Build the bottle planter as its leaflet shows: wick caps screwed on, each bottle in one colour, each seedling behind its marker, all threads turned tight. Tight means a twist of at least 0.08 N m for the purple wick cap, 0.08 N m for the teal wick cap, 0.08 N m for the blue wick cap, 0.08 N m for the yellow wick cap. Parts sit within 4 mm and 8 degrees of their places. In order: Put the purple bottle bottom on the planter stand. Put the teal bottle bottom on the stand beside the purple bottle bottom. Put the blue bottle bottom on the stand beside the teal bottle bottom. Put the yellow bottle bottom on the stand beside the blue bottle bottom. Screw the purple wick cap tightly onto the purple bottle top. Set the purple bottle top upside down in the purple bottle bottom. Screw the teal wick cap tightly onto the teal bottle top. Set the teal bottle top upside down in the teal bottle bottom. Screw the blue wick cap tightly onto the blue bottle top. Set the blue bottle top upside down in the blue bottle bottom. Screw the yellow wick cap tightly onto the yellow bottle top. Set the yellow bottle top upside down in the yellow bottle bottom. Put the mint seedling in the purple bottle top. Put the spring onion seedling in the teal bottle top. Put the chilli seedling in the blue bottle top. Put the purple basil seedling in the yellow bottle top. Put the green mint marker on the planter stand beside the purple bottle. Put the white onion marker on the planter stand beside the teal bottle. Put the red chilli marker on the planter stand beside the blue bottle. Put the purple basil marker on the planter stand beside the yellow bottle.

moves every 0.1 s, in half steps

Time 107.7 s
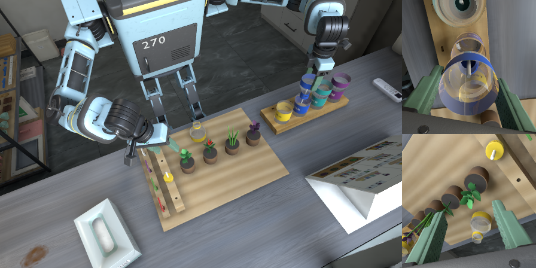C554 R463657345528595513404528503056e384635372 L593662419500600500506500400061e592616495

R482520473463414523500e513452482 L498544501
R482528473468414525500e512452483 L500522500
R482540473474414524500
R486554482483428520500
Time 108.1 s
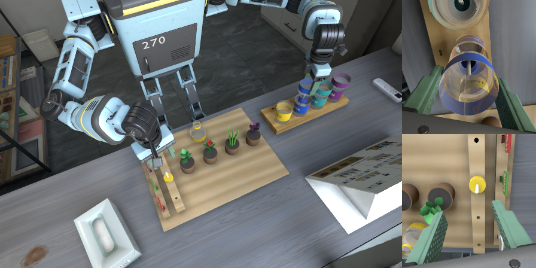C554 R459664340505600502421505439056e388627369 L593666419500600500506500400061e591618495

R492560488490448512500
R496556493496470506500
R499546498
R501534502
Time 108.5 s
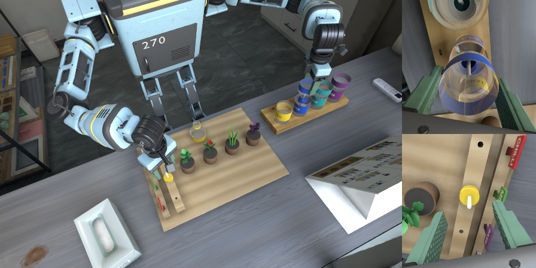C554 R458675338500600500433500426056e389630370 L593666419500600500506500400061e591618495

R500524500
R500512500
hold
hold
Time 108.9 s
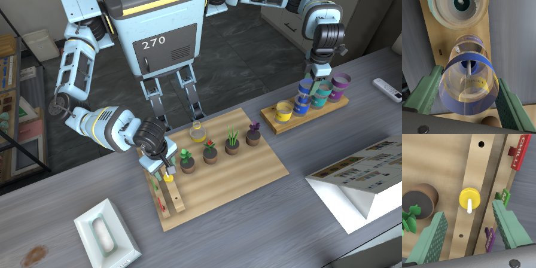C554 R458678338500600500433500426056e389631370 L593666419500600500506500400061e591618495

R498516501500500500496 L502516499
R496532502 L504532500
R496546502500500500496 L503538501
R498548501500500500496 L502534499
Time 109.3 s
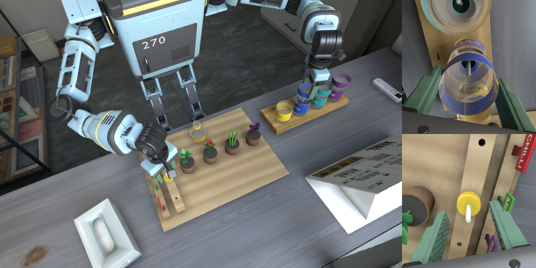C554 R457684339500600500433500426050e388634371 L594672419500600500506500400061e591620496

R499544503500500500496 L500532500
R501534502499500498496 L500526500500500500517
R500520500499500498495 L500516500
hold
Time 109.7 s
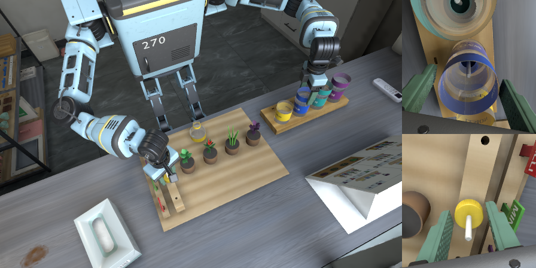C554 R457692339501600500433500426041e388637372 L594677419500600500506500400078e591622496

hold
hold
hold
R500504500500500500496 L500484500
R500508500 L500466500
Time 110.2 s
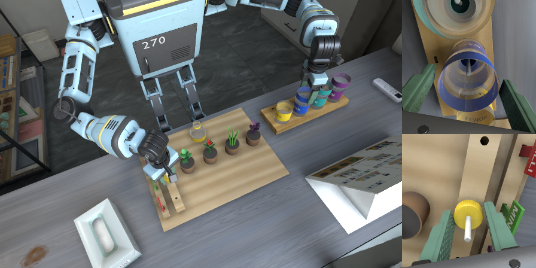C554 R457692339501600500433500426037e388637372 L594676419500600500506500400078e591621496

R501506502500500500496 L500448500
L498442501
R500500500500500500496 L500448500
L501464502
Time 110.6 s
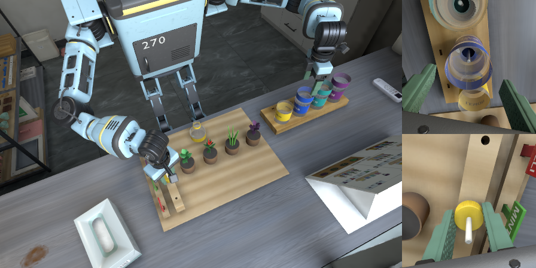C554 R457693339501600500433500426032e388638372 L594664419500600500506500400078e591618495

R500500500500500500496 L500482500
hold
hold
hold
R500482500 L495496498498500505512
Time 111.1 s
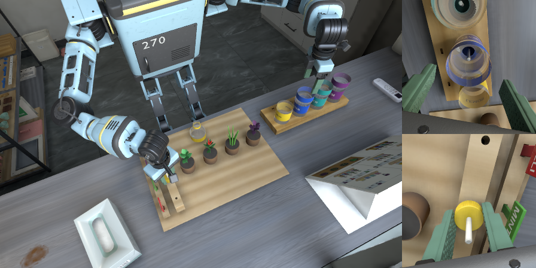C554 R457693339501600500433500426032e388638372 L594662419500600500506500400078e592618495

R500460500 L489494496496496511500
R500432500 L487490496495478516500e502492508
R498414501501500502505 L479488495494456523500
R497404499e501450484 L474482493498432530500
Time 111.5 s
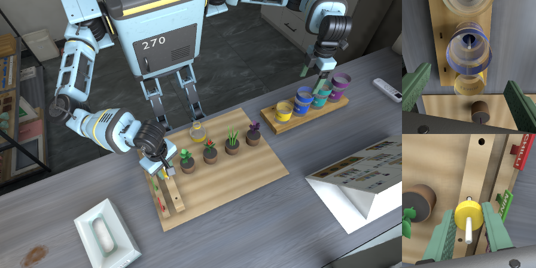C554 R457682339501600500433500426032e388632370 L591661418491600496518498402090e592617496

R500400500e500434482 L469482491504414538500
R503398505500498500500e498422483 L468478489508408543500
R507406519500492500500e500426487 L469478491514410545500
R521432545500480500500e504440491 L469478491520414548500
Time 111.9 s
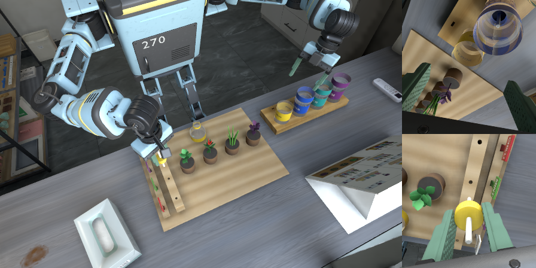C554 R458657341501600499435500424032e387617367 L584656416465593485577519439090e592616499

R534466575501468502500e512466494 L468478489525416550500
R539486590501462502500e523490497 L470476489532418553500
R541496594502460499500e529502499 L469476491535422556500
R543498593502462499500e533490499 L470474490540428556500
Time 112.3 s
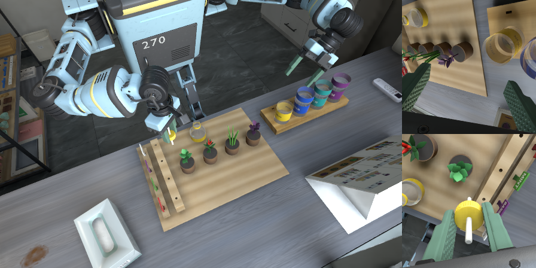C554 R466652359500600500458500409032e392612366 L577650413443579475581559502090e592617502

R542502595500460500500e539480498 L469476491545430558500
R541498594500460500500e545484500 L471474492550436560500
R542502595502460499500 L472476494554440562500
R542508591502462499500 L476478492558444558500
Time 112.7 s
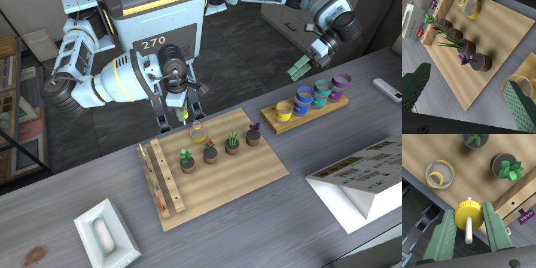C554 R475652377500600500483500401032e402610366 L571645412428562469541574553090e592618503

R536520585500464500500 L481482494560450552500
R526546561500474500500 L487486496553460543500
R515568530500488500500 L492492497540472531500
R505564511502496499500 L495496498522484516500
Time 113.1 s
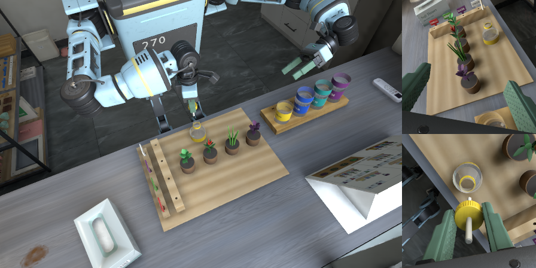C554 R482662393500600500507500400032e411616368 L567642411419547465490547588090e592618504

R501544502
R498522501500500500500
hold
hold
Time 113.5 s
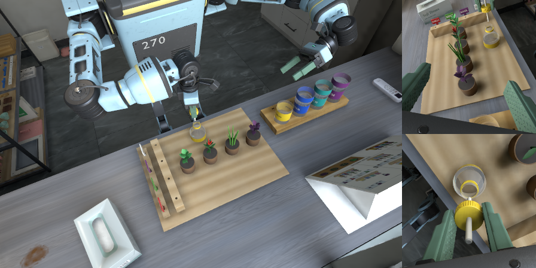C554 R482668394500600500507500400032e410619368 L567642411419547464487545589090e592618505

hold
R502514499
R504530498
R504544500
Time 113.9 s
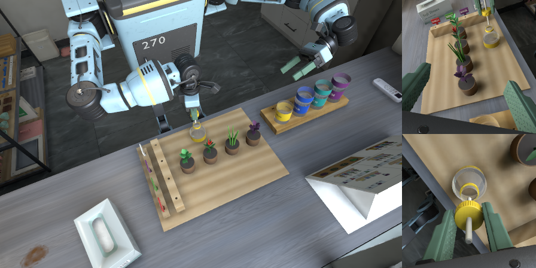C554 R482671394500600500507500400032e411621369 L567642411419547464487545589090e592618505

R504548500
R504542498
R502530499
R502524499
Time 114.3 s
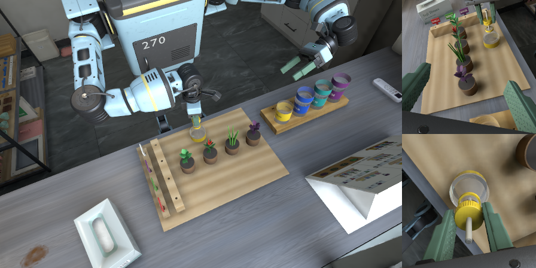C554 R483681394500600500507500400032e411625370 L567642411419547464487545589090e592618505

R500522500
R500522500
R500518500500504500500
R500510500500524500500
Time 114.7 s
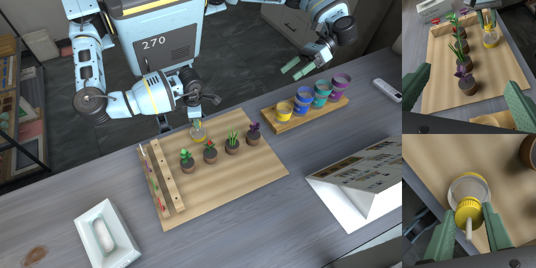C554 R483685393500600500506500400032e411628371 L567642411419547464487545589090e592618505

R500504500500550500500e501504502
R500504500500576500500
R500504500500596500500
R500504500500604500500
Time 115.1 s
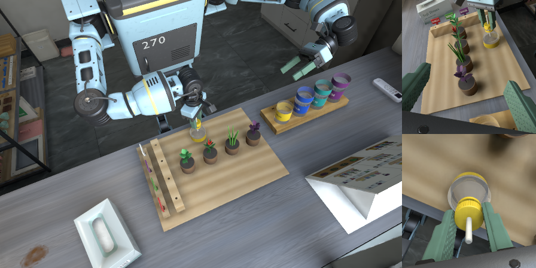C554 R483685393500600500446500416032e410630371 L567642411419547464487545589090e592618505

R500504500500606500500
R500504500500606500500
R500504500500606500500
R500504500501608502500
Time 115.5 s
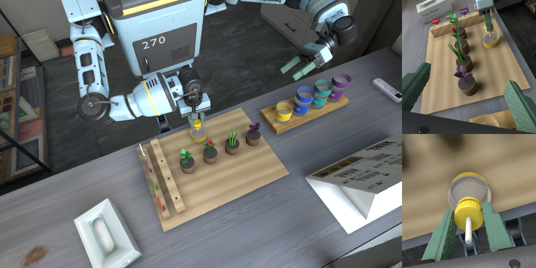C554 R483685393500600499402500480032e410635373 L567642411419547464487545589090e592618505

R500504500503608501500
R500504500502608499500
R500504500500606500500e499522512
R500504500500604500500
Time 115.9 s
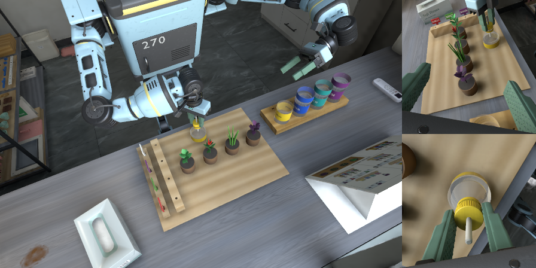C554 R483685393500600499418500558032e410641376 L567641411419547464487545588090e592618505

R500504500500606500500
R500504500502606499500
R500506500502608499500
R500506500500606500500
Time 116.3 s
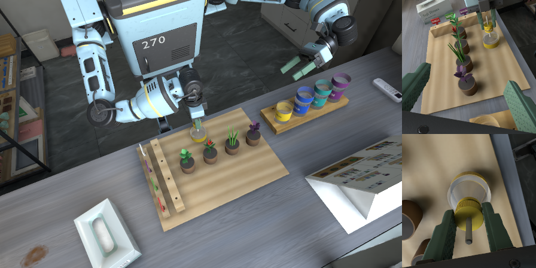C554 R483686393500600499484501599032e411647379 L567642411419547464487545588090e592618505

R500506500501606502500
R500506500502606499500
R498506501502606499500e501528520
R498506501502604499500e499510507
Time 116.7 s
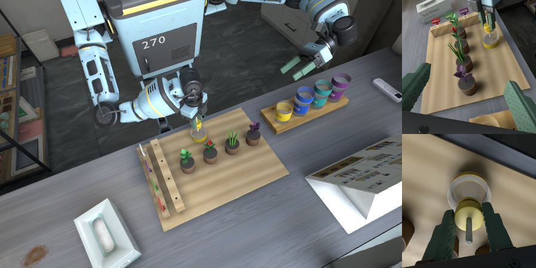C554 R483686394500600499552501585032e412654384 L567642411419547464487545589090e592618505

R500506500503602501500e499504503
R500506500503602501500e500506504
R498506501502602499500e498504501
R497506499500600500500e497508504
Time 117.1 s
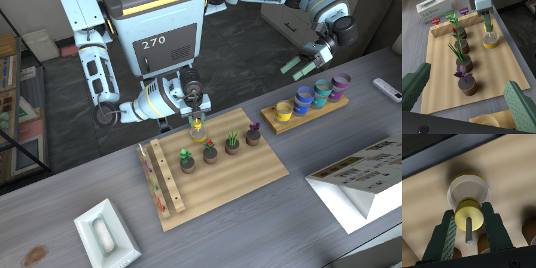C554 R483686394499600500599501516032e412654384 L567642411419547464487545589090e592618505

R497506499502600499500e498508505
R498506501502600499500e497508508
R500506500500600500500e497502504
R500508500501590502500e496492493
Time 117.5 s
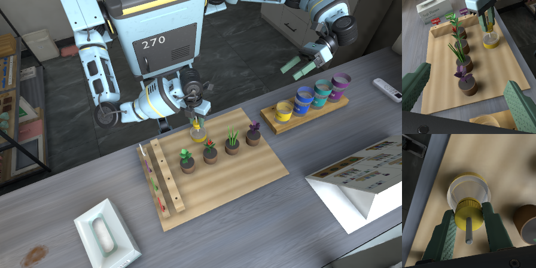C554 R483686394499600500583500445032e412655385 L567641411419547464487545588090e592618505

R500508500502572499500e493480481
R498506501500546500500e491480482
R498506501500520500500
hold
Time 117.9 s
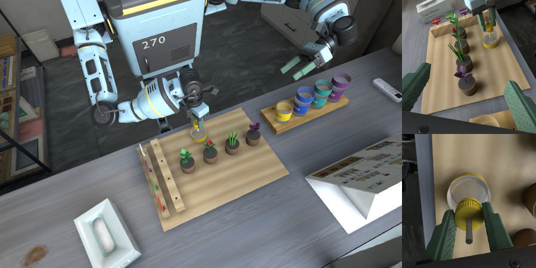C554 R483686394500600500565500424032e411652382 L567642411419547464487545588090e592618505

hold
R498490501e498482487
R498472501e501462475
R499444498e505442466
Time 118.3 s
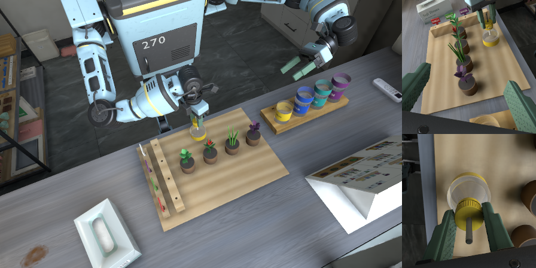C554 R483682394500600500564500423032e411648380 L567642411419547464487545589090e592618505

R499426498e508428462
R501414497503500496500e500412460
R503414496505496488500e485404461
R507426492511478474500e458430470
